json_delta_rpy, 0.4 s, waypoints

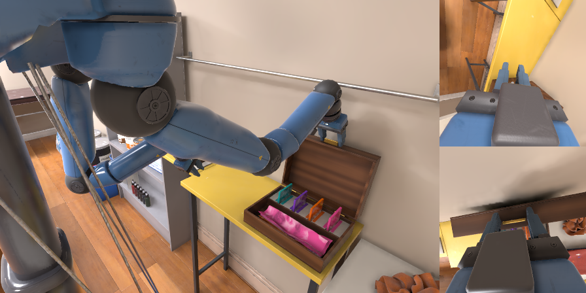R 795 -152 316, 52 5 -85, 9 -100 0, 58. L 401 141 185, 54 19 -82, 78 27 57, 20. Base. Camera -39 -566 693, 55 71 -44, 79 -61 1

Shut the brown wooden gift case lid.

{"right": {"position": {"x": 0.3, "y": -0.3, "z": -0.4}, "grip": 0.48}, "left": {"position": {"x": 0.1, "y": 0.0, "z": 0.0}}, "base": {"forward": 0.2, "left": 0.0, "turn_left": 0.0}}
